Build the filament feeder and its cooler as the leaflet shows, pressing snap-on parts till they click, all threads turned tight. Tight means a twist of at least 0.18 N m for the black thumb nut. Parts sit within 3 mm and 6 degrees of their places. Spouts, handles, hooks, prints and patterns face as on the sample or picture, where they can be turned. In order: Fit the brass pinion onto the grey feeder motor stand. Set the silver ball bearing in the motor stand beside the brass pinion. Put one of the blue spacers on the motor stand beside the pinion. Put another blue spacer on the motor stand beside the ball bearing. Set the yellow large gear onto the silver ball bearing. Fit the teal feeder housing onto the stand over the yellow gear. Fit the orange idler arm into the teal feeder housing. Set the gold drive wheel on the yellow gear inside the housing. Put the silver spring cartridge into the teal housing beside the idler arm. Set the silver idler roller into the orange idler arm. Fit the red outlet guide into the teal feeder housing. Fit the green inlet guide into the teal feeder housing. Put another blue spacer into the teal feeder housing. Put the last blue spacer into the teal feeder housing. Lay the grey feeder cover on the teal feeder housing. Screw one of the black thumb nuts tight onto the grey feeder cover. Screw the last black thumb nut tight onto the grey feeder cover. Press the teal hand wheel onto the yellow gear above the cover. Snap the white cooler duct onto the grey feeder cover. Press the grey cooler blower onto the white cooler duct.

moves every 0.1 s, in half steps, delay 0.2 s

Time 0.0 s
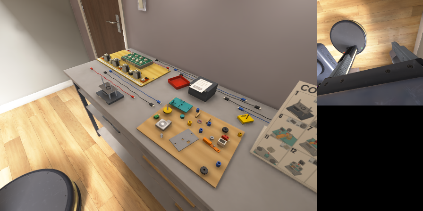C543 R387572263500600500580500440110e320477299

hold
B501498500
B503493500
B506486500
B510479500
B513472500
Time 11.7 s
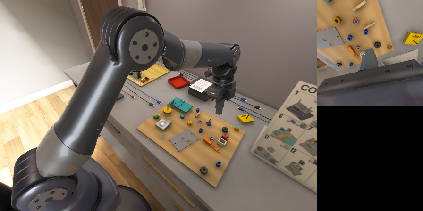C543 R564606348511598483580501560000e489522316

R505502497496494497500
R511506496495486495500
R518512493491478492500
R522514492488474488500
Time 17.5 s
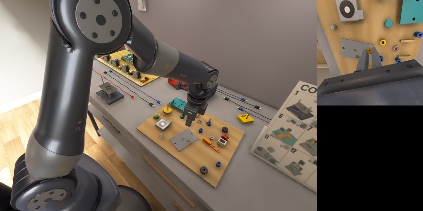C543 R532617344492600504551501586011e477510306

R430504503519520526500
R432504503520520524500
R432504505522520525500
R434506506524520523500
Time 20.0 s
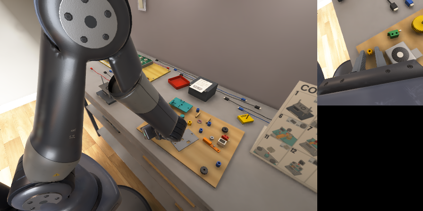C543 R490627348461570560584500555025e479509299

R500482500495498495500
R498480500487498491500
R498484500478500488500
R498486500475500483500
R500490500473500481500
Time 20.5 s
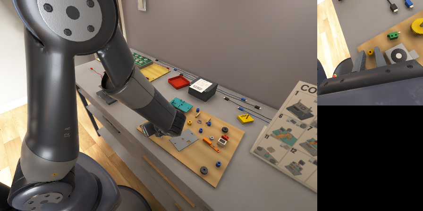C543 R490624348463574556583500555025e473506299

R500494500471500480500
R500494500469500480500
R500496498471498480500
R500498498471498482500
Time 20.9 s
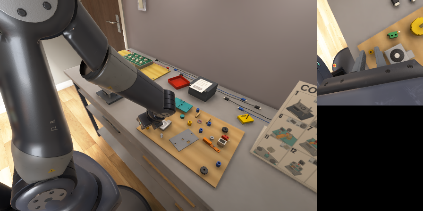C543 R489622348474589538583500555025e462502298

R500498498471500482500
R500496498471500480500
R502498498475500483500
R502498498480500486500
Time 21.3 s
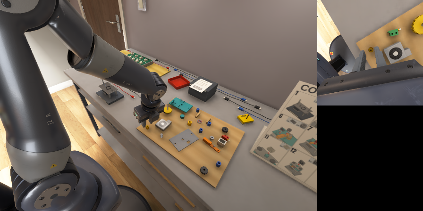C543 R489621348487598517583501556025e456500300

R500498498486500489500
R500498498491500494500
R500500500494500497500
hold
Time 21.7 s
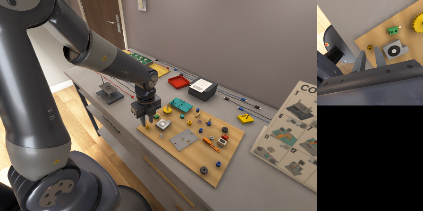C543 R490620348498600501583501556025e453500303

hold
hold
R498516498502502500500
R498530498
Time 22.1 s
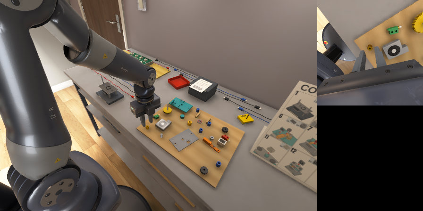C543 R490620348500600498583501556025e453500304

R498532500
R500526500
R500512498502500500500
hold
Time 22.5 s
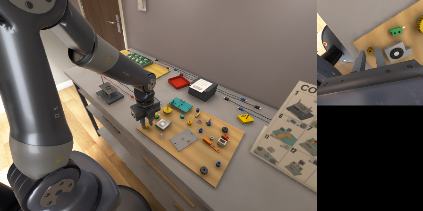C543 R489626348499600499583501555025e456502306

hold
R500500500
R500500500500500500474
hold
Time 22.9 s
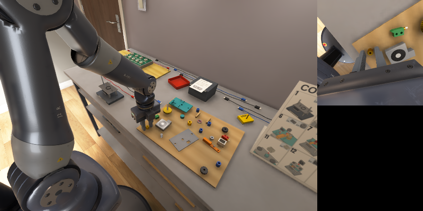C543 R489627348499600500583501555025e456502307

hold
hold
hold
R500488498
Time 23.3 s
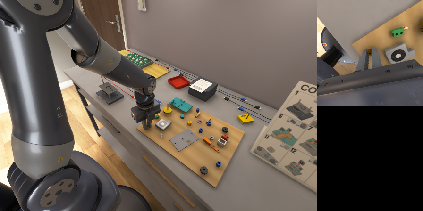C543 R489627348499600500583501555012e456502307

R498474502
R485458515
R467446532
R452446550
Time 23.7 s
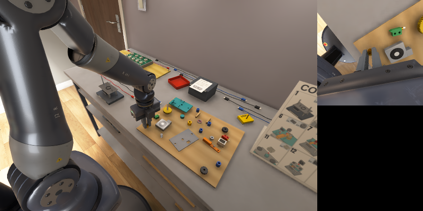C543 R489624349499600500583501555011e455501306

R441452562
R434458569
R434460571
R434464571
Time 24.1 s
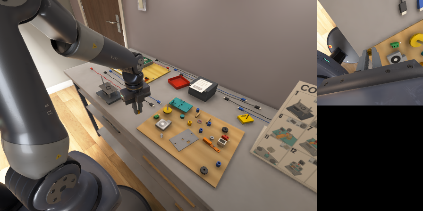C543 R478612361500600499583500555011e448500303

R434466571
R434468571500498502500
R432470570
R434470571
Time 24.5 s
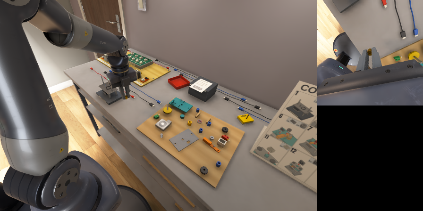C543 R463604377500600499583501556011e444500308

R434470571502500500500
R431472572
R431474572
R434476571
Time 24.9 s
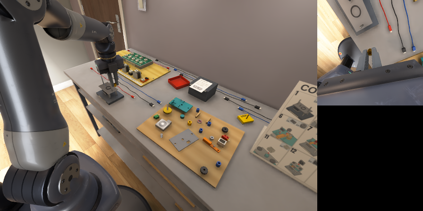C543 R448598394500600499583501556011e440503316

R434482571
R439504564
R452528550
R472550527
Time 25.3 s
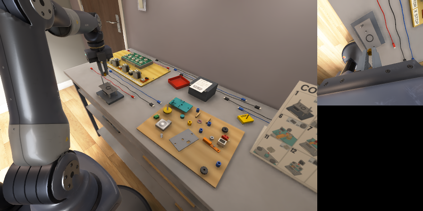C543 R433594410500600499583501556011e435509328

R493562507
R500550498
R502528498
R502512498
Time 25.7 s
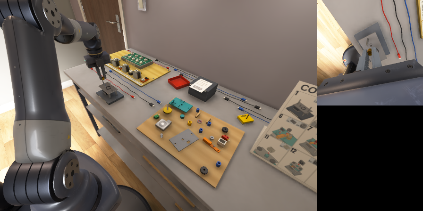C543 R428606415499600499583501556011e432515337

hold
R501498496
hold
R500498498
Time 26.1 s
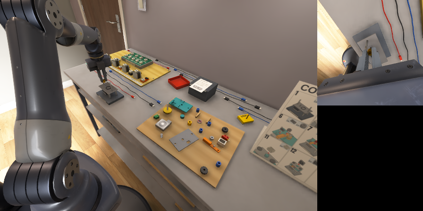C543 R428608416499600499583501556011e432516338

R502504498
R505510497
R505510495
R503508496
R500506498
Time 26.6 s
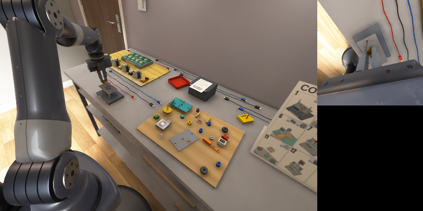C543 R429610415499600499583501556011e432516338

R500506498
R500508498
R500512498
R500510498
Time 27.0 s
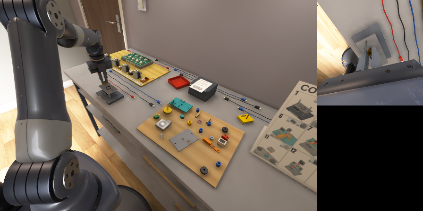C543 R429611415499600500583501556011e432516338

R500508498
hold
hold
hold
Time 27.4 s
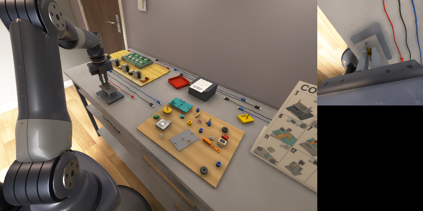C543 R429614415499600499583501556011e432517339

hold
R501498496
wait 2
R501506496
R501514496
R501522496
R501528496
R501530496
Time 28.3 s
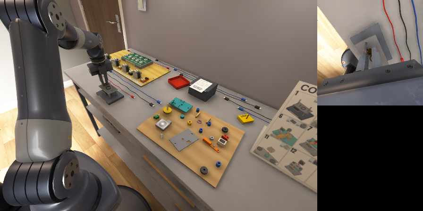C543 R429614415499600500583500556011e432517339

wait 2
R501538496
R501544496
R501544496
R501544496
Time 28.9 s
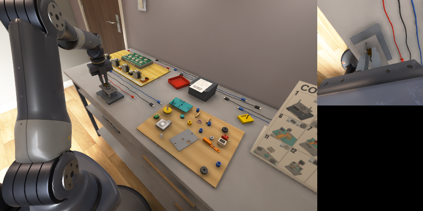C543 R429614415499600501583500556011e432517340

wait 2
R501536496
R501526496
R501518496
R501508496
R501500496
R501494496
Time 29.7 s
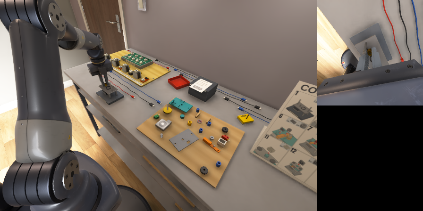C543 R429614415499600500583500556011e432517339

R501492496
R501492496
hold
hold
R500494498
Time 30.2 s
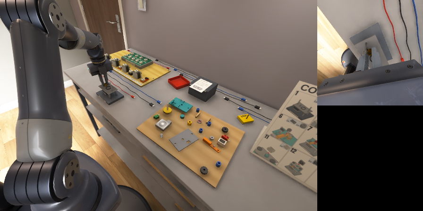C543 R429614415500600499583501556011e432517339

R500498498500500500510
R500498498500500500508
hold
hold
R501498496
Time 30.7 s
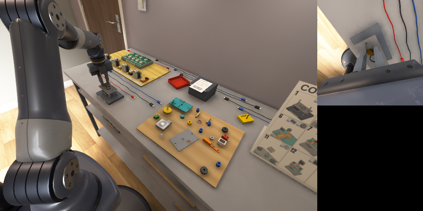C543 R429614415500600499583501556021e432517339

R501488496
R500472498
R500444498
R505424495
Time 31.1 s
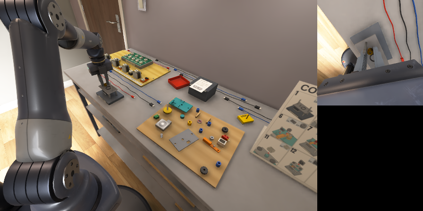C543 R429613415500600499583501556019e432517339

R529426485
R556444474
R578472462
R592494454500500500512
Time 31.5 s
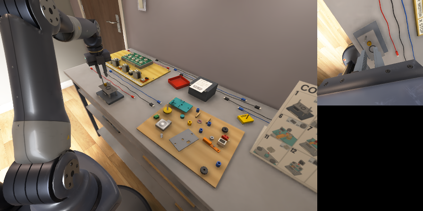C543 R431599414500600500583501556019e434513334

R599506452
R598510454
R598512454
R598512454
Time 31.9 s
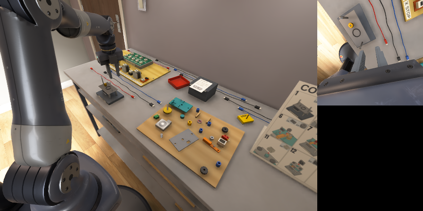C543 R450596405499600500583501556031e441508326

R596514453
R596514453
R596516453
R596516453
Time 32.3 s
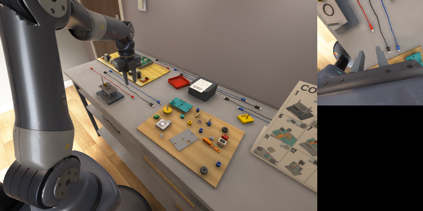C543 R472599395499600500583501556031e448506321

R596518453
R596518453
R596518455
R596518455
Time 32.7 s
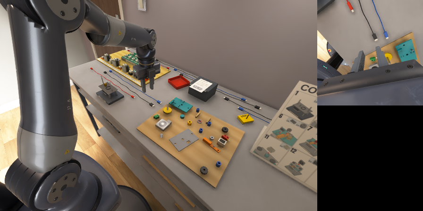C543 R493603384499600500583501556031e456506318

R596520455500502500500
R596520453
R596522453
R594524455
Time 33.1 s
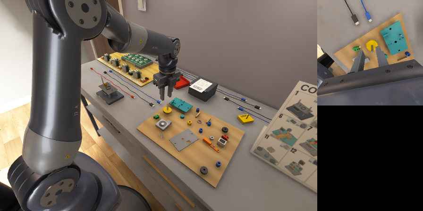C543 R514608374498600500583501556031e466509317

R594526455
R590526456
R583530459
R569532466
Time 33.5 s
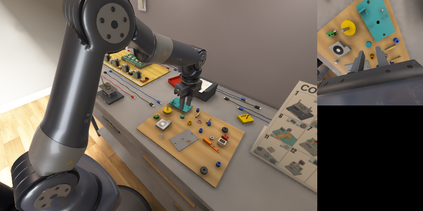C543 R535613364498600500583502556031e478515317

R545528478
R518518489
R505508497
hold
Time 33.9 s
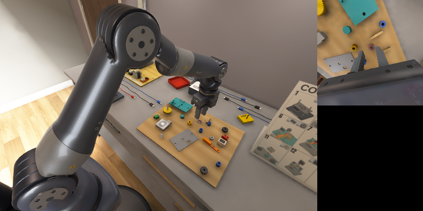C543 R550620357498600500583502556031e488521316

hold
hold
hold
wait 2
R496500499
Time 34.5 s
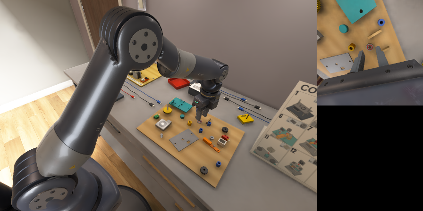C543 R551621357499600500583501556031e489522316

hold
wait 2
R500512500500502498500
R500528500
R498530498
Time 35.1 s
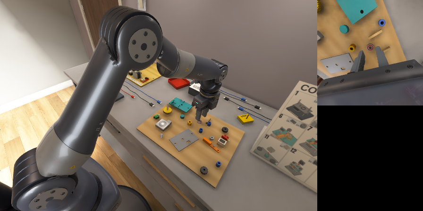C543 R551622357499600500583501555031e489522316

R498524498
R498512498
hold
hold
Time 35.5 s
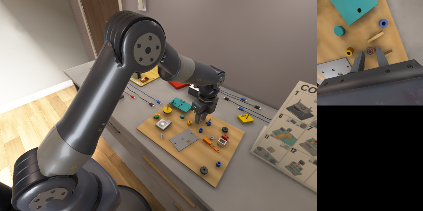C543 R550628357499600500584501555031e490524318

R498500500500500500468
hold
hold
hold
R500496498
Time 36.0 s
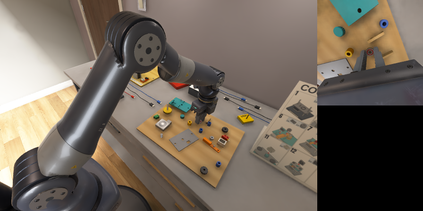C543 R550628357499600500584501555021e490524318

R500486498
R498472498
R498446498
R496422499
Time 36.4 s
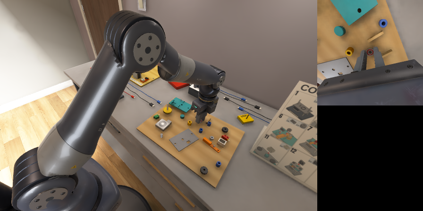C543 R551626357499600500584501555020e490524318

R480416506
R461422515
R434442526
R414464537
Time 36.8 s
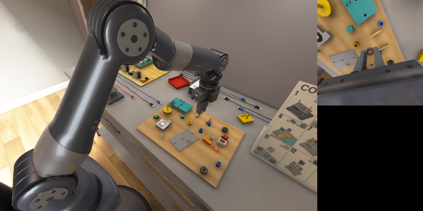C543 R548611358500600500584500555020e485518315

R407478541
R405482541500498500500
R405484539
R405484541
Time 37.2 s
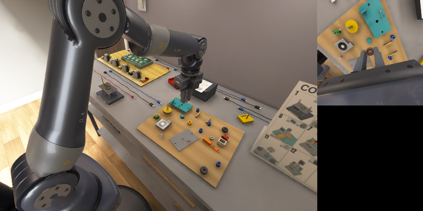C543 R530603366500600500584500555020e473511314

R407486541
R405488541
R405490539
R405490539
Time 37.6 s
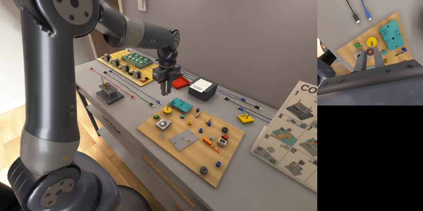C543 R509600376500600499583500555020e462507315

R405490541
R405490541
R405492541
R405492541500498502500
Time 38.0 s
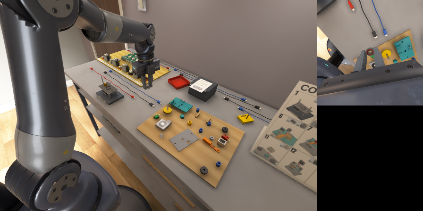C543 R488598386500600499583500555020e454505316

R407494539
R405494541
R405494541
R405498541
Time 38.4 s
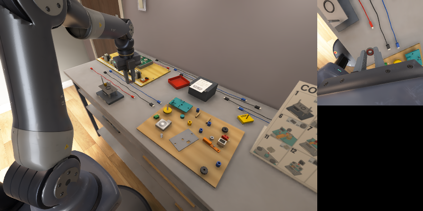C543 R467597395500600499583501556020e447505320

R405500541
R407504539
R418522535
R436540527
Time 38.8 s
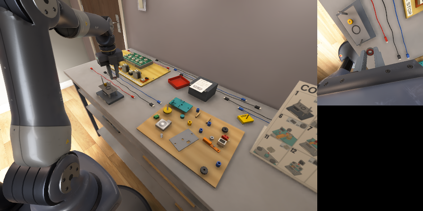C543 R445596405500600499583501556020e440507325

R463556513
R489564504
R502552498
R502530498502498500500
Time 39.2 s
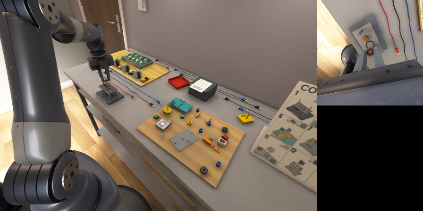C543 R434607410500600499583501556020e434512333

hold
hold
R500498498
hold
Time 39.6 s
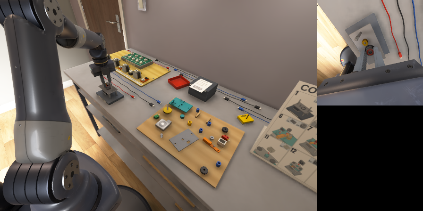C543 R434613410500600499582501557020e434514335

hold
hold
R503498496
R505498497
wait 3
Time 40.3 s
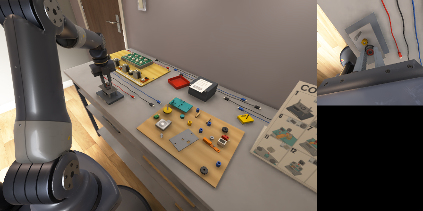C543 R434613410500600499582501557020e435514335

R501502496498500500500
R501506496
R500506498
R500508498
R501512496
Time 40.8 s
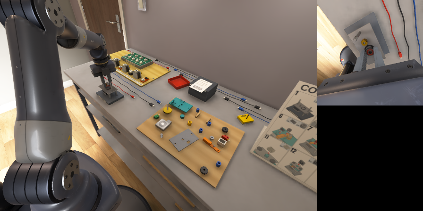C543 R434614410500600498582501557020e435514336

R501514496
R501514496
R501514496498500500500
hold
